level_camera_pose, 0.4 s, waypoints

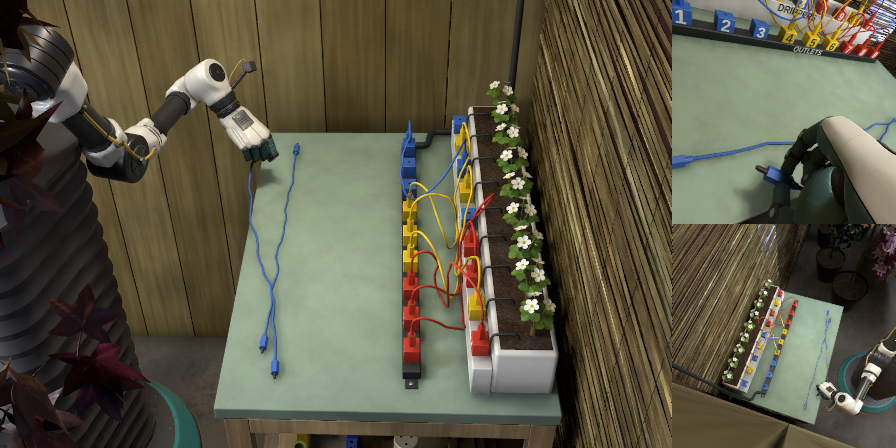R -206 1192 1629, 14 98 13, 70 0 -72, 1, tips 18 34 106, 19 56 107, 7 45 63, -10 42 56, -22 42 51. Base. Camera 1242, -2 65 76, 100 4 0
R449798657514598513570500428001t500500500i500500500m500500500r500500500l500500500 B500500500

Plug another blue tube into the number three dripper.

R448798658514598513570499428000t501510494i501491495m500500501l501499501 B496488500
